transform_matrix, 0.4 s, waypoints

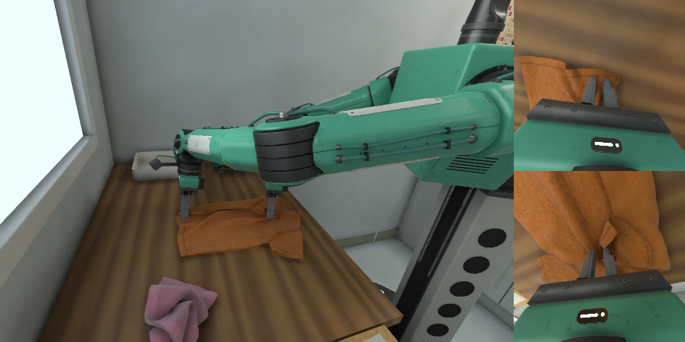R 481 64 803, -2 15 -99, 14 -98 -15, 16. L 730 128 803, 6 20 -98, 46 -87 -15, 14. Base. Camera 463 706 1227, 10 -91 -41, -99 -14 8
right matrix: 0.991 0.135 -0.019 0.481 0.136 -0.979 0.150 0.064 0.002 -0.151 -0.989 0.803; gripper: 0.016
left matrix: 0.884 0.463 0.064 0.730 0.443 -0.873 0.203 0.128 0.150 -0.151 -0.977 0.803; gripper: 0.014
base: 0.000 0.000 0.000

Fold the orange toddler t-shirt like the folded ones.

right matrix: 0.997 0.079 -0.009 0.465 0.080 -0.992 0.094 0.107 -0.001 -0.094 -0.996 0.830
left matrix: 0.880 0.466 0.096 0.712 0.449 -0.880 0.152 0.163 0.155 -0.090 -0.984 0.830
